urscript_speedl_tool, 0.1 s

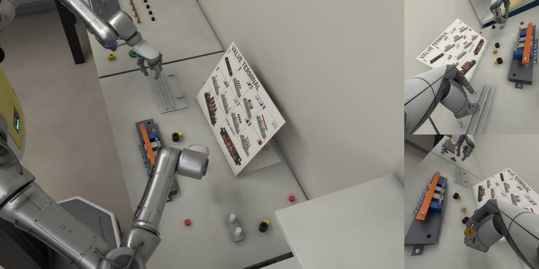R -4 1098 668, 0 100 -1, 16 1 99, 19, tips 16 32 134, 25 68 136, 7 68 135, -11 46 60. L -180 1078 1095, 0 100 0, -93 0 36, 15, tips 15 -29 134, 17 -73 136, 7 -47 80, -11 -43 71. Base. Camera 1221, 2 80 60, 100 -2 0

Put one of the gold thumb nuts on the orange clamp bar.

speedl(in_tool([0.221, 0.019, -0.002, 0.01, 0.02, -0.85]), a=5) # right
rq_move(245) # right
set_thumb([0.000, 0.000, 0.000]) # right
set_index([0.000, 0.000, 0.000]) # right
set_middle([0.000, 0.000, 0.000]) # right
set_ring([0.000, 0.000, 0.000]) # right
speedl(in_tool([0.000, 0.000, 0.000, 0.00, 0.00, 0.00]), a=5) # left
rq_move(219) # left
set_thumb([0.000, 0.000, 0.000]) # left
set_index([0.000, 0.000, 0.000]) # left
set_middle([0.000, 0.000, 0.000]) # left
set_ring([0.000, 0.000, 0.000]) # left
set_base([0.000, 0.000, 0.00])
